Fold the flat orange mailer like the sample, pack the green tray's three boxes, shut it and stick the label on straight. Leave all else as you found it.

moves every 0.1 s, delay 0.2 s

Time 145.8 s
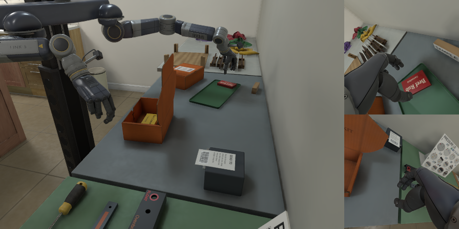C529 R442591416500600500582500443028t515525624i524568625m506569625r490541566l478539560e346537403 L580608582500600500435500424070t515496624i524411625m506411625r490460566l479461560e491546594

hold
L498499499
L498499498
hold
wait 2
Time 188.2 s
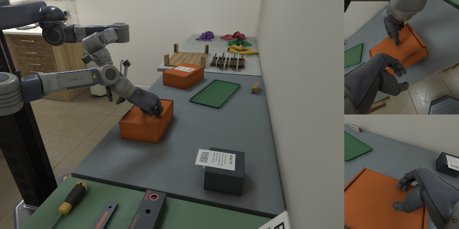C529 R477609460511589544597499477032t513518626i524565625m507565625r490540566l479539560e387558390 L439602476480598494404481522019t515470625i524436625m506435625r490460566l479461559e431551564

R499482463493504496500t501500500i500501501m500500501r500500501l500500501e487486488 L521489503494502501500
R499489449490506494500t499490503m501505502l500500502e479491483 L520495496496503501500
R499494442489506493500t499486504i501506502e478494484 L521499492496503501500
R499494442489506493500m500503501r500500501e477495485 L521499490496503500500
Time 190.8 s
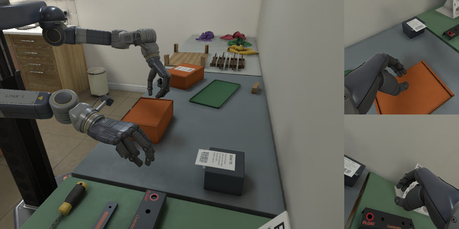C529 R481591363551582474573443463020t515529624i524564626m506565626r490540566l478539559e357557372 L480594467470590467410486542018t515470625i524436625m506436625r490460566l479461559e431559562

hold
B500500505
B500500519
B500500537
B500500550
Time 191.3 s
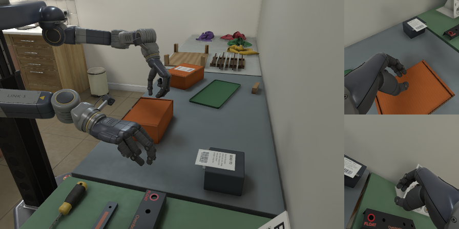C529 R482591364552582475573443464020t515529624i524564626m506565626r490540566l478539559e358557372 L481594469471590467410486541018t515470625i524436625m506436625r490460566l479461559e431559562

B500500553
B500500548
B500500536
B500500518
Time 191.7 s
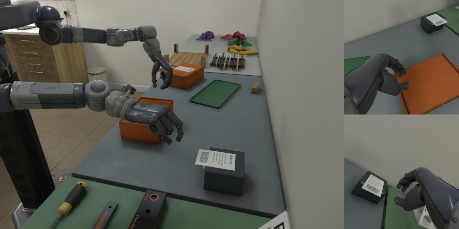C529 R501591389555582483578443475020t515529624i524564626m506565626r490540566l478539559e375557378 L484594492476590463405486527018t515470625i524436625m506436625r490460566l479461559e421559576

hold
hold
hold
R499499501
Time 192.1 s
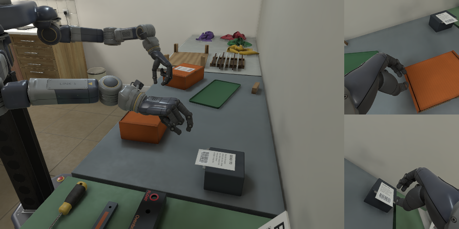C529 R506591398556582485579443479020t515529624i524564626m506565626r490540566l478539559e383557381 L484594499478590462404486523018t515470625i524436625m506436625r490460566l479461559e416559582

hold
hold
hold
hold
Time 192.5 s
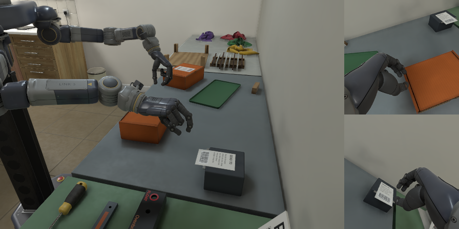C529 R506591397556582485579443479020t515529624i524564626m506565626r490540566l478539559e383557381 L484594499478590462404486523018t515470625i524436625m506436625r490460566l479461559e416559582

R499512501498500493500t500499500i500501500m500501500
R500524501496500486500
R500528501496500485500
R501522500497500487500
R500517500497500490500
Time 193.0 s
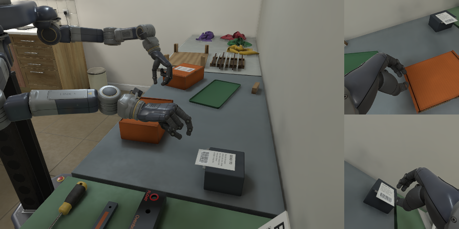C529 R507598397566574483571432481021t515529624i524565626m506565626r490540566l478539559e379578385 L484594499478590462404486523018t515470625i524436625m506436625r490460566l479461559e416559582

R500515500497500491500
R500514500497501491500
R500514500497501491500
R502516499498500492500e502523526
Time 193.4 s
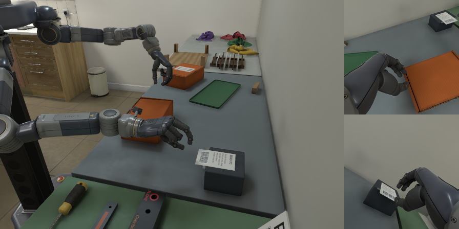C529 R508604397575563481561423484022t515529624i524565626m506566626r490540566l478539559e376593393 L484594499478590462404486523018t515470625i524436625m506436625r490460566l479461559e416559582

R508519498498500494500e510503510
R512513498498500494500e518489499
R514506498498499495500e520485496
R515501497e521485498
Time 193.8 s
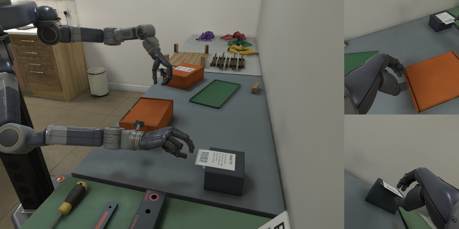C529 R511613396582553478551415486022t515529624i524565626m506566626r490540566l478539559e378602403 L484594499478590462404486523018t515470625i524436625m506436625r490460566l479461559e416559582

R515499497
R511498497
R505498499
hold
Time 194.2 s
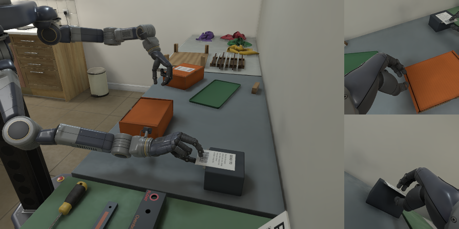C529 R517614394584550478549414487022t515529624i524565626m506566626r490540566l478539559e385597403 L484594499478590462404486523018t515470625i524436625m506436625r490460566l479461559e416559582

hold
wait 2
Rt500505500i500494500m500494500
hold
Rt500505500i500494500m500494500
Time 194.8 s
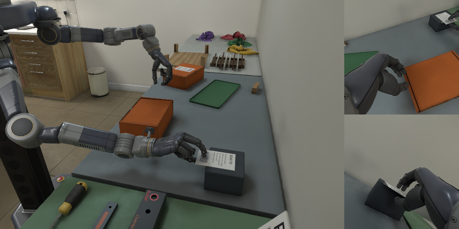C529 R519614394584550478549414487022t515529624i524565626m506566626r490540566l478539559e386596403 L484594499478590462404486523018t515470625i524436625m506436625r490460566l479461559e416559582

Rt500505500i500493500m500494500
Rt500504500i500494500m500494500
Rt500504500i500493500m500494500
Rt500505500i499498499m500494499
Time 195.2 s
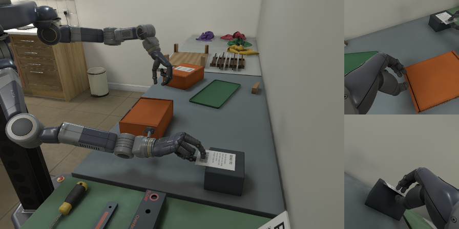C529 R519614394584550478549414487009t515534624i524558626m506559626r490540566l478539559e386596403 L484594499478590462404486523018t515470625i524436625m506436625r490460566l479461559e416559582

Rt500505500m500499499
Rt500506500
Rt500504498i500495499m500496498
Rt501507497i499492498m499493497r500500499l501500499
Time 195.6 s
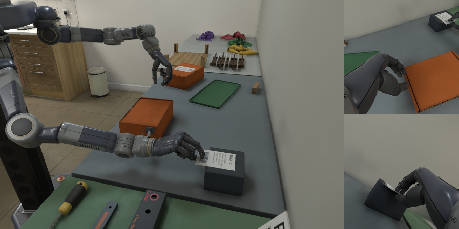C529 R518614394584550478549413487003t515537625i524554626m506555626r490540566l478539559e386596403 L484594499478590462404486523018t515470625i524436625m506436625r490460566l479461559e416559582

Rt501511495i498490497m499491496r500500497l501500497
Rm499492497
Rt501512496i498493498r500500497
Rt501510497r500500497l501500498
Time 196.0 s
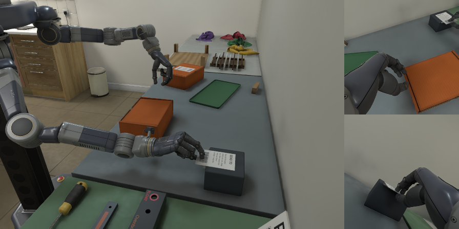C529 R519614394584550478548413487000t515538624i524553626m506554625r490540565l479540558e387596403 L484594499478590462404486523018t515470625i524436625m506436625r490460566l479461559e416559582

Rl501500498
Rr500500497l500500498
Rr500500497l500500498
hold
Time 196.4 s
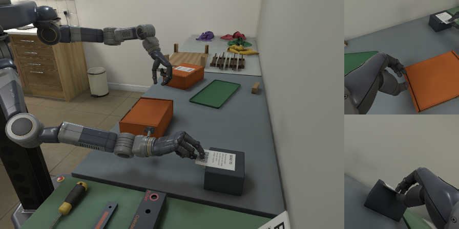C529 R519613394584550478548413487000t515539624i524553626m506553626r490540561l479540555e387596403 L484594499478590462404486523018t515470625i524436625m506436625r490460566l479461559e416559582

Rr500501498l500501498
hold
R499500500
R499495500r500501499l500501499
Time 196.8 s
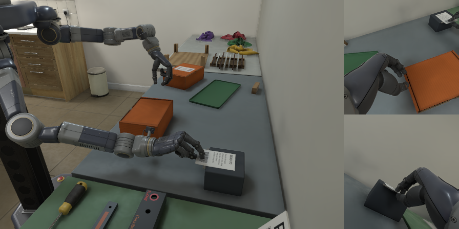C529 R519613394584550478548413487000t515539624i524553626m506553626r490540558l479540553e387596403 L484594499478590462404486523018t515470625i524436625m506436625r490460566l479461559e416559582

R498489500500500500500
R498485501
R496480501i499494497m500495497r499501499l500501499
R494476502500501500500
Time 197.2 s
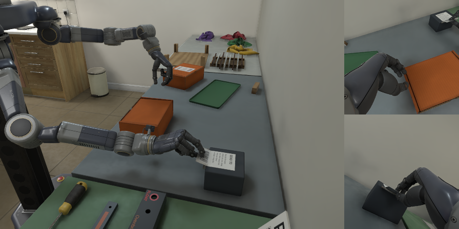C529 R519610394584550478548413487000t515540624i523552626m506552625r490541557l478541552e386596402 L484594499478590462404486523018t515470625i524436625m506436625r490460566l479461559e416559582

R493471502
R494465502
R493461503e497497495
R492459507e498487485
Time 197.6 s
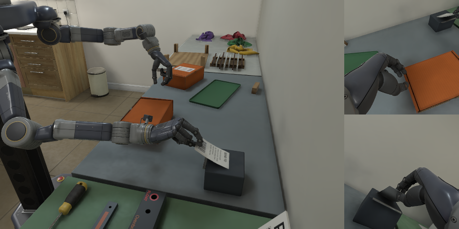C529 R517600394584550478548413487000t515540624i524551625m506552625r490542556l478542551e383598403 L484594499478590462404486523018t515470625i524436625m506436625r490460566l479461559e416559582

R488464514e497484482
R482478526e492493488
R477491536500499500500e490503497
R475498541e490510503
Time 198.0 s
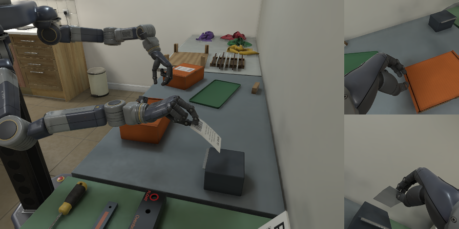C529 R513584399584550477548413487000t515540624i524551625m506552625r490542556l478542551e381594398 L484594499478590462404486523018t515470625i524436625m506436625r490460566l479461559e416559582

R474499543e491513507
R473500544e493513509
R473500543e495513511
R474500543e496513513
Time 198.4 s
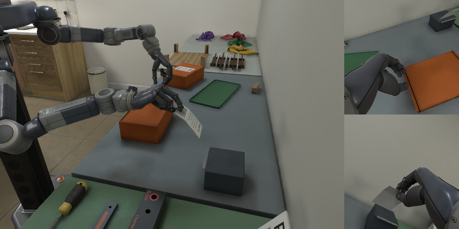C529 R501583417584550478548413487000t515540624i524551625m506552625r490542556l478542551e376598398 L484594499478590462404486523018t515470625i524436625m506436625r490460566l479461559e416559582

R474500544e498513514
R474500543e500512515
R474500542e501512516
R474500543e502511517
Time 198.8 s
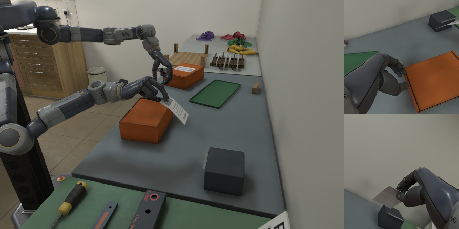C529 R490584436584550478548413487000t515540624i524551625m506552625r490542556l478542551e374604403 L484594499478590462404486523018t515470625i524436625m506436625r490460566l479461559e416559582

R473500543e504510518
R473500543e506509519
R475500541500499500500e507507519
R478500536e508505517
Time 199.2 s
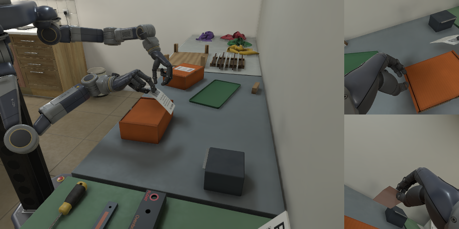C529 R478584454584550478548413487000t515540624i524551625m506552625r490542556l478542551e374609411 L484594499478590462404486523018t515470625i524436625m506436625r490460566l479461559e416559582

R482500529
R487501520
R492500512
hold
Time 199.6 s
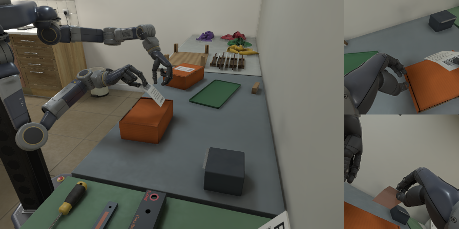C529 R469584469584550479548413488000t515540624i524551625m506552625r490542556l478542551e377612419 L484594499478590462404486523018t515470625i524436625m506436625r490460566l479461559e416559582

hold
hold
hold
hold
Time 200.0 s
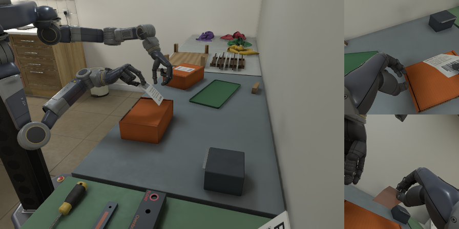C529 R468584471584550479548413488000t515540624i524551625m506552625r490542556l478542551e377613421 L484594499478590462404486523018t515470625i524436625m506436625r490460566l479461559e416559582

hold
R499500499
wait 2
R498507500500501500500
R498514501500503500500
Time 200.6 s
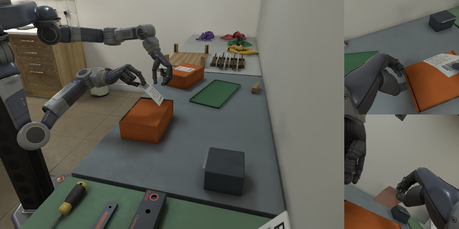C529 R468584471584550479548413488000t515540624i524551625m506552625r490542556l478542551e377613420 L484594499478590462404486523018t515470625i524436625m506436625r490460566l479461559e416559582

R498516501500503500500
R498515501501503500500
R498514500e497501501
R498512500 L499500499
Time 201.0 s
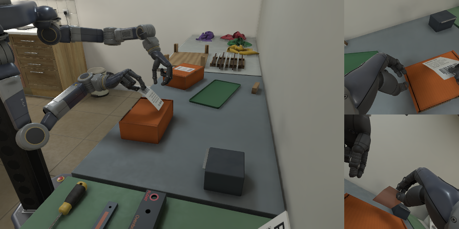C529 R468590471583550476548413486000t515540624i524551625m506552625r490542556l478542551e375614422 L484594499478590462404486523018t515470625i524436625m506436625r490460566l479461559e416559582

R496511500 L501504495
R494511501 L502507490500501500500
R493512502 L501509483
R492512502 L498509476
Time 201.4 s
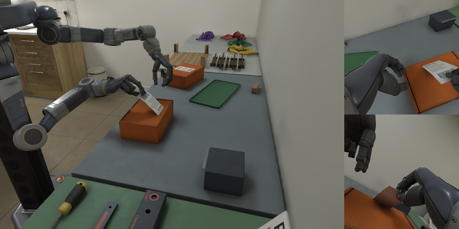C529 R466596471583550476548413485000t515540624i524551625m506552625r490542556l478542551e373615422 L484595498478590462404486523018t515470625i524436625m506436625r490460566l479461559e416559581

R492512501 L494509469
R493513501 L490508464
R494513501 L487508460502501499500e507496474
R494511501 L486509459503501499500
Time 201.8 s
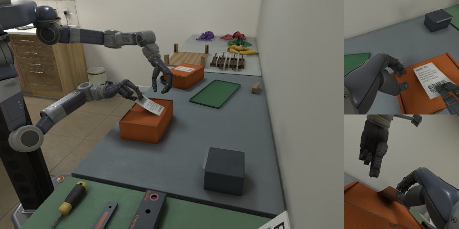C529 R464601472583550476548413485000t515540624i524551625m506552625r490542556l478542551e368617423 L484599486477590462404486524018t515470625i524436625m506436625r490460566l479461559e419561574

R495509501 L487510464503500499500
R497507500 L490512472503500499500
R498503501t501510496i499496499m499496498r500501499 L494514484
L497514495
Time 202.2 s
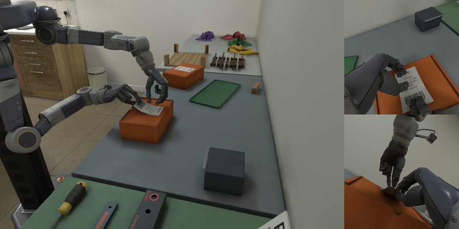C529 R462606472583550476548413485000t515540624i524551625m506552625r490542556l478542551e366618423 L478604470478591466404486524018t515470625i524436625m506436625r490460566l479461559e422560562

L498513500
L499510500
L497509501
R499500500 L497508501m500497502
